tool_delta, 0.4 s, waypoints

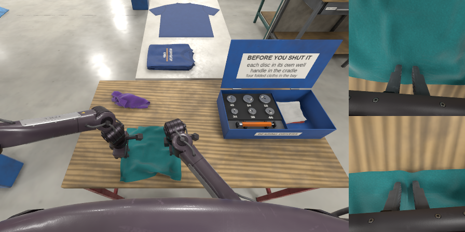R 1 736 295, 0 100 0, 7 0 -100, 20. L -227 736 280, 0 100 0, 6 0 -100, 18. Base. Head 0 56. Camera 749, 0 83 56, 100 0 0

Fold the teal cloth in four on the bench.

R501501503500500499492 L499500503500500500494 B500501500
